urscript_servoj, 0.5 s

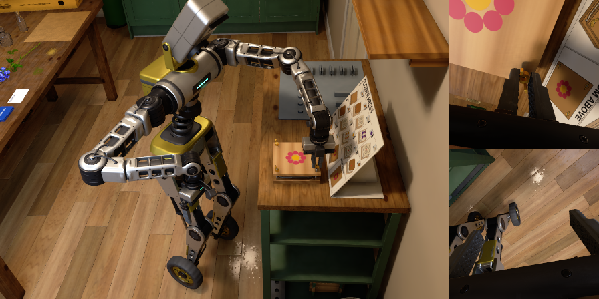R joints 90 89 -98 131 -95 84 -137, 300 -340 124, 0 0 -100, 0 -100 0, 110. L joints 94 11 -114 61 105 -72 169, 550 73 89, 0 0 -100, 85 53 0, 13. Torso joints 464. Base. Camera 970 -1070 1253, -44 60 -67, 84 53 -8
servoj([1.5686, 1.5498, -1.7066, 2.2892, -1.6614, 1.4668, -2.3967]) # right
rq_move(0) # right
servoj([1.6408, 0.1905, -1.9837, 1.0573, 1.8375, -1.2579, 2.9414]) # left
rq_move(225) # left
set_torso([0.464])
set_base([0.000, 0.000, 0.0000])

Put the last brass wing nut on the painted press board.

servoj([1.6126, 0.1750, -1.9833, 1.0252, 1.8273, -1.2465, 2.9162]) # left
rq_move(255) # left
set_base([0.000, 0.000, 0.0001])
